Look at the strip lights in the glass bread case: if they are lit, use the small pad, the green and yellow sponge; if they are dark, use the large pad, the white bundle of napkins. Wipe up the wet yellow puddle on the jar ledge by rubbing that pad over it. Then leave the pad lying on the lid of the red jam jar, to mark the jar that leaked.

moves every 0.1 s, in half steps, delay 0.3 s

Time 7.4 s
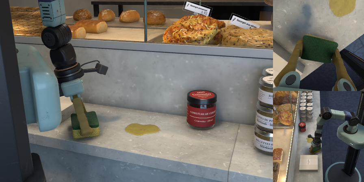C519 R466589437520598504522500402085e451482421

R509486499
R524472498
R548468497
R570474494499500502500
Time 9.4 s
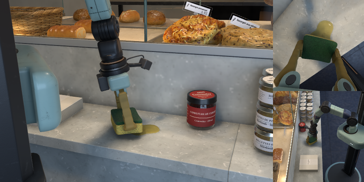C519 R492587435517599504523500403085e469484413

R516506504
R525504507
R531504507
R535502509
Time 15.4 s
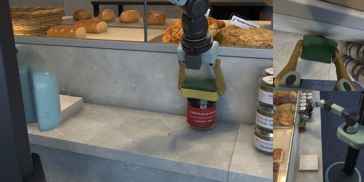C519 R540568441519591536589500454085e487495397

hold
R500502500500498500515
hold
R500500500500500500500
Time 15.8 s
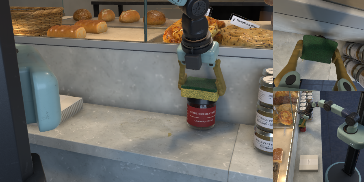C519 R540568441519591536589500454085e487495397

hold
hold
hold
R500496500
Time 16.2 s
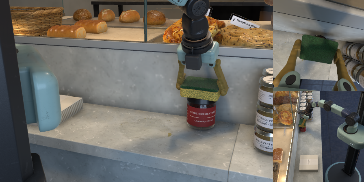C519 R540568441519591536589500454100e487495397

R496480492
R492458482
R484436468
R479426458
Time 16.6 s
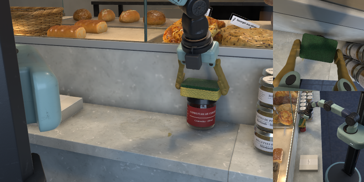C519 R540566441519591536589500454100e487493397

R476426450
R476436450
R483462466
hold
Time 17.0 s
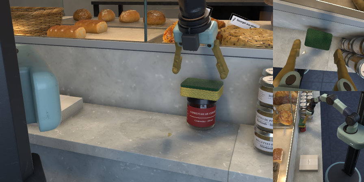C519 R536552433519591536589499454100e483475391

hold
hold
hold
hold
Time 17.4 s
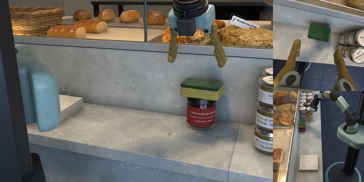C519 R534547428519591536589500454100e481470389

hold
hold
hold
hold
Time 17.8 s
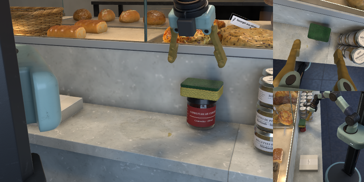C519 R534547428519591536589500454100e481470389

hold
hold
hold
hold
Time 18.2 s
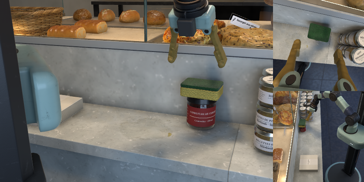C519 R534547428519591536589500454100e481470389

hold
hold
hold
hold
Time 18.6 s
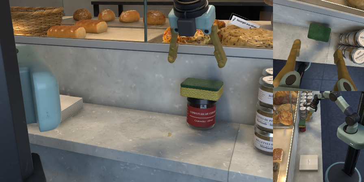C519 R534547428519591536589500454100e481470389

done
